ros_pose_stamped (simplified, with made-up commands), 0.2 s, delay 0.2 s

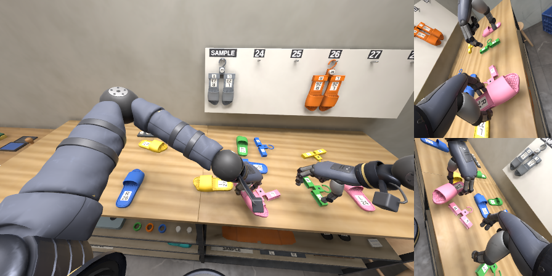R 464 -219 124, -1 1 -100, 59 81 1, 60, tips 15 9 124, 24 84 125, 6 84 125, -10 40 66, -21 39 59. L 422 -18 85, 7 7 -100, -72 70 0, 40, tips 15 -17 124, 24 -73 125, 6 -72 125, -10 -42 56, -22 -42 51. Base. Head 19 40. Camera 130 27 541, 73 25 -64, 32 -95 0
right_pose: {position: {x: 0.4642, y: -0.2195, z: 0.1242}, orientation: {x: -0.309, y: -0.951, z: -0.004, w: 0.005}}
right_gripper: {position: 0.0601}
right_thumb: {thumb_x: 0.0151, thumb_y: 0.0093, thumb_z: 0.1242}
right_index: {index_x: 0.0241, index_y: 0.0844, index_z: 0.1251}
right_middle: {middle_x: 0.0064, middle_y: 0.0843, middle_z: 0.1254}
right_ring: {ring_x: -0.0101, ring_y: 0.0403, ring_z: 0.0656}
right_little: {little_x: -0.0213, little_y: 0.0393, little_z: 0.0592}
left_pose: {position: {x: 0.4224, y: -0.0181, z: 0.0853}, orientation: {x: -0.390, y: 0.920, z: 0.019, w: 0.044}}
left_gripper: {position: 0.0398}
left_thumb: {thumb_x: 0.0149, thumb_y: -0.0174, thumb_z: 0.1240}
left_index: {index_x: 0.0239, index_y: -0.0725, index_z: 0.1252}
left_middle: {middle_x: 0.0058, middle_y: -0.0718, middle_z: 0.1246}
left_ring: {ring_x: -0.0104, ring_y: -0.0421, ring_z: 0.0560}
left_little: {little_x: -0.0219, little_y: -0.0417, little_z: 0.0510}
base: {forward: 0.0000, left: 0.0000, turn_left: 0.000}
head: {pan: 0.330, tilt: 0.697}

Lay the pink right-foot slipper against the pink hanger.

right_pose: {position: {x: 0.4740, y: -0.1725, z: 0.1028}, orientation: {x: -0.093, y: -0.995, z: 0.028, w: 0.027}}
right_gripper: {position: 0.0604}
right_thumb: {thumb_x: 0.0151, thumb_y: 0.0089, thumb_z: 0.1243}
right_index: {index_x: 0.0240, index_y: 0.0845, index_z: 0.1251}
right_middle: {middle_x: 0.0063, middle_y: 0.0848, middle_z: 0.1253}
right_ring: {ring_x: -0.0102, ring_y: 0.0403, ring_z: 0.0653}
right_little: {little_x: -0.0210, little_y: 0.0393, little_z: 0.0592}
left_pose: {position: {x: 0.3829, y: -0.1002, z: 0.0690}, orientation: {x: -0.336, y: 0.940, z: 0.019, w: 0.050}}
left_gripper: {position: 0.0252}
left_thumb: {thumb_x: 0.0157, thumb_y: -0.0288, thumb_z: 0.1222}
left_index: {index_x: 0.0234, index_y: -0.0665, index_z: 0.1241}
left_middle: {middle_x: 0.0055, middle_y: -0.0669, middle_z: 0.1233}
left_ring: {ring_x: -0.0106, ring_y: -0.0423, ring_z: 0.0559}
left_little: {little_x: -0.0214, little_y: -0.0417, little_z: 0.0509}
head: {pan: 0.332, tilt: 0.697}
